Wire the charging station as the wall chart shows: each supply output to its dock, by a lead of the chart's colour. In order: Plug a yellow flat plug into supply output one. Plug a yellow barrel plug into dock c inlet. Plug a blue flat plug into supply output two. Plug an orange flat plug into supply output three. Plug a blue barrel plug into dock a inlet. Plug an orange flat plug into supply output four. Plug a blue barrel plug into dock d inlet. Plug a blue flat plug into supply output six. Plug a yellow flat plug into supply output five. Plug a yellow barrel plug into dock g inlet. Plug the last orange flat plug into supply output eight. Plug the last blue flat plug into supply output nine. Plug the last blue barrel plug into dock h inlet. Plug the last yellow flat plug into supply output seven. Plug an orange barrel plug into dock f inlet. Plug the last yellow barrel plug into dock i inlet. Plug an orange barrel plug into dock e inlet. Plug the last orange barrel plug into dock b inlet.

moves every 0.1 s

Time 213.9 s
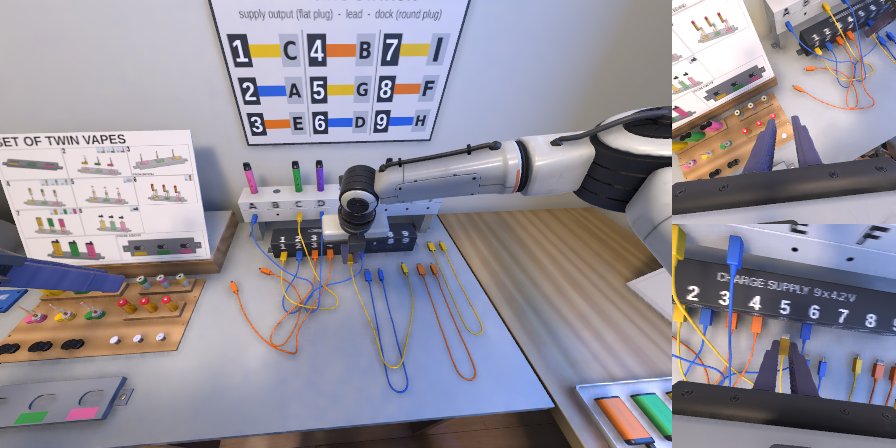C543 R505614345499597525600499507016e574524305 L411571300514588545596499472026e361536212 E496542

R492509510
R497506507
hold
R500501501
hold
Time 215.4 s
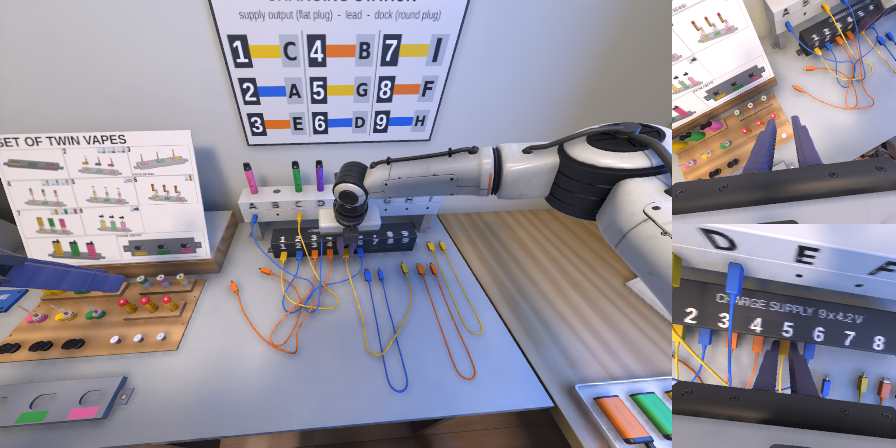C543 R503616352498597524600500507016e570528307 L411571300514588545596499472026e361536212 E496542

R501500498
R501499497
hold
hold
R501499498499500500510
hold
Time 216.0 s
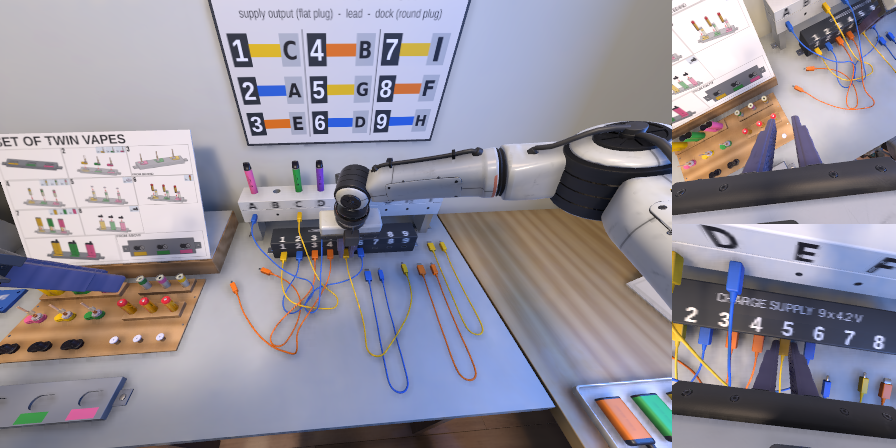C543 R503616351498597526600500508016e571528306 L411571300514588545596499472026e361536212 E496542

hold
hold
hold
R500500499
R500498499
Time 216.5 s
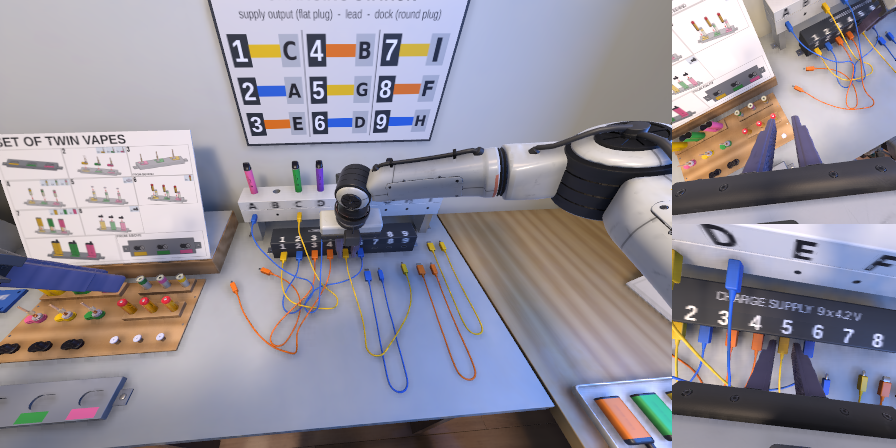C543 R504616351498597526600500508026e571528306 L411571300514588545596499472026e361536212 E496542

R500493498
R506488495e505489498
R515485492
R526485490
R538488488
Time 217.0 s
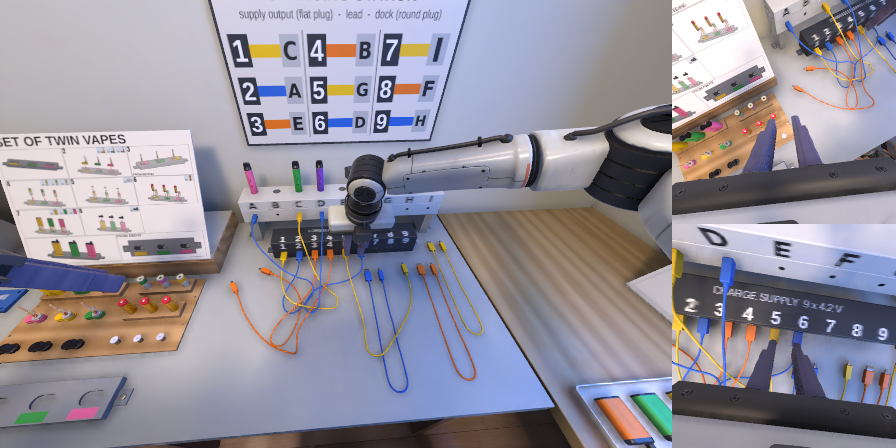C543 R510610348498597526600500508026e579523304 L411571300514588545596499472026e361536212 E496542

R542493488
R540497491e534494484
R536501493
R532502495
R531503496
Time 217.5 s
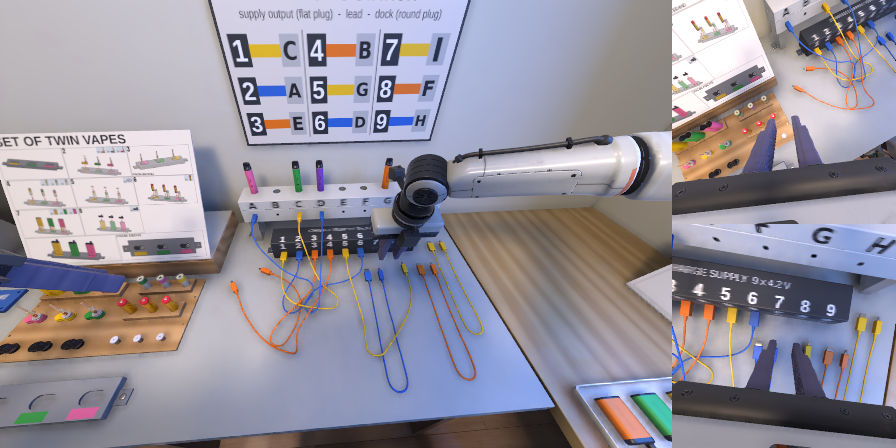C543 R531608343497597526600501508026e598521295 L411571300514588545596499472026e361536212 E496542

R529503497
R523502498
R516502498
R509501499
hold
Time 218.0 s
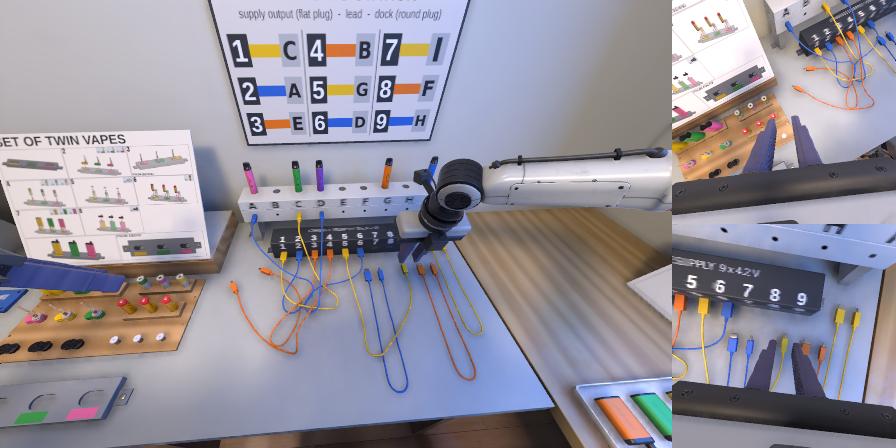C543 R542609342498597526600500508026e607522289 L411571300514588545596499472026e361536212 E496542

R501500500
hold
hold
R500509500
R500517500
R501521500e496505504
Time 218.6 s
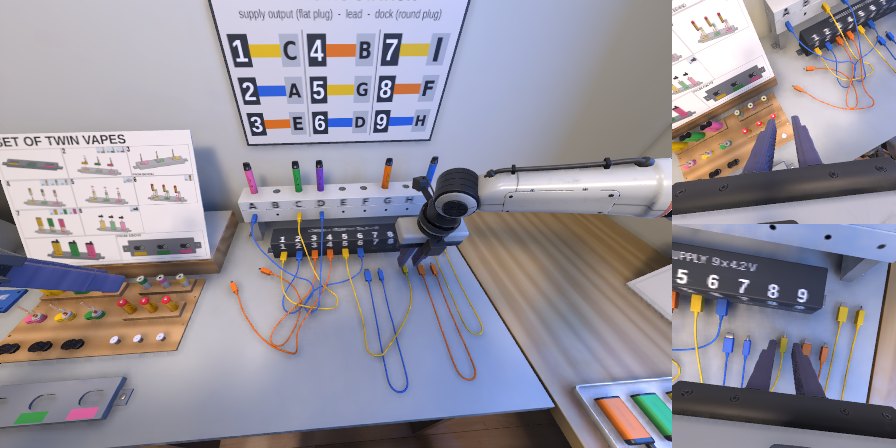C543 R543614342498597525600500508026e606524290 L411571300514588545596499472026e361536212 E496542

R501521500501500500500e496507504
R500517500e499507502
R500511500
R500505500
hold
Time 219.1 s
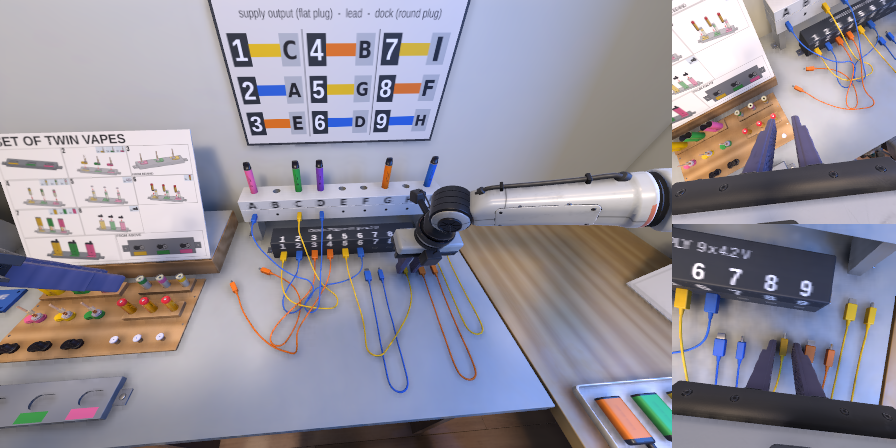C543 R543620342498597526600500508026e605527291 L411571300514588545596499472026e361536212 E496542

hold
R500500500500500500474
hold
R500501500
hold
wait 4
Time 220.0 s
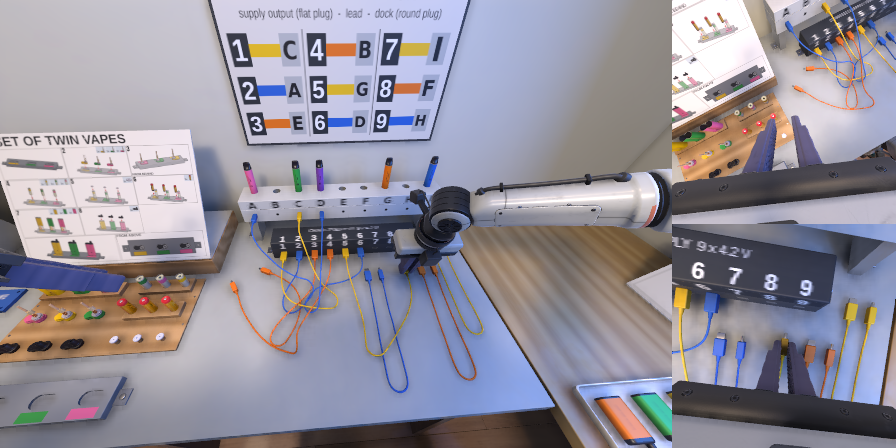C543 R543620342498596526600500508011e605527291 L411571300514588545596499472026e361536212 E496542

R499494500
R498486501
R496473505
R494462509
R490458516
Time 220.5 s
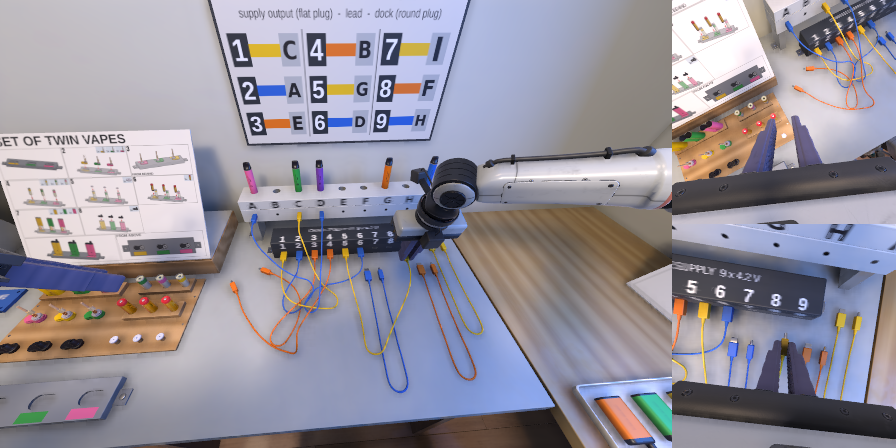C543 R540605346498596526600500508011e604521291 L411571300514588545596499472026e361536212 E496542

R487459524e481480509
R485467532e476485513
R485476537e474494515
R488490534e476500514
R491499528
